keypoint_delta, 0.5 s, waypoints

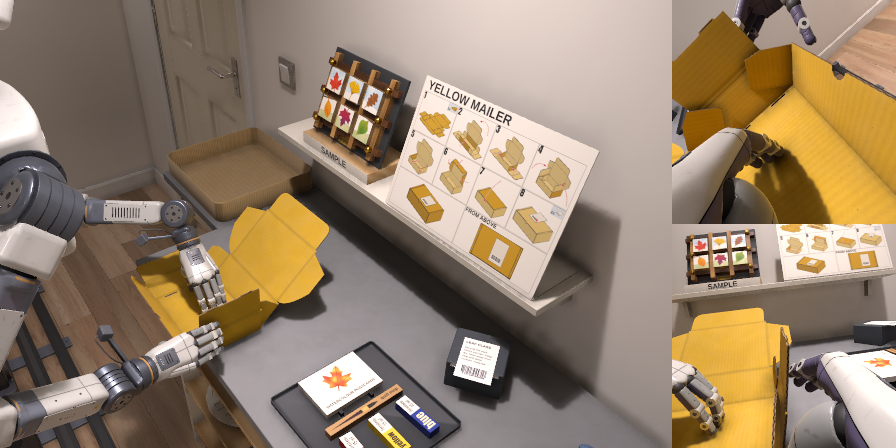R -323 1000 975, 11 57 81, 90 -40 16, 96, tips 15 -12 123, 21 109 123, 4 106 125, -12 107 121, -28 105 102. L -347 1064 1172, 2 100 -2, -53 2 85, 96, tips 15 9 122, 21 -105 124, 4 -106 125, -13 -107 121, -28 -105 102. Base. Camera 1899, 0 58 81, 100 1 0

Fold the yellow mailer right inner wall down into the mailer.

R537490541494509486480493513t501500500i501498501m499500500r500500500l500500500 L501509500494498503494503503t500499500i501500501m499499501r500499499l500500500
